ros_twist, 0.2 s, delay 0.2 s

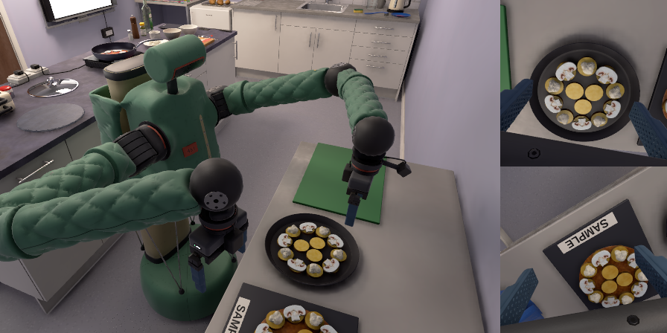R 643 -492 223, 0 0 -100, 8 100 0, 110. L 807 -142 197, 0 1 -100, 10 -100 -1, 110. Camera 920 -825 775, -44 69 -58, 84 54 1

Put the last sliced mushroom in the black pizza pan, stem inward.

finished: true
